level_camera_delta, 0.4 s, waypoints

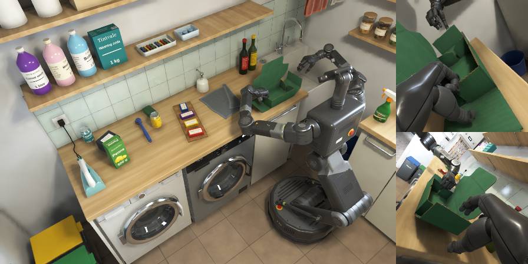R 681 1261 1799, -50 86 -10, -79 -50 -34, 71, tips 15 3 126, 23 89 126, 6 89 125, -10 41 66, -21 39 59. L 385 1366 1612, 28 95 16, -79 32 -52, 20, tips 15 -6 125, 21 -42 64, 5 -40 64, -9 -37 59, -22 -38 55. Base. Camera 1401, -5 72 70, 100 8 0

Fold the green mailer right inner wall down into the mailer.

R505540503494513517484t500507498i500490499m500490499r500500500l500500500 L499508500498500500499t500499500i500500500m500501501r500500501l500500500 B500500500
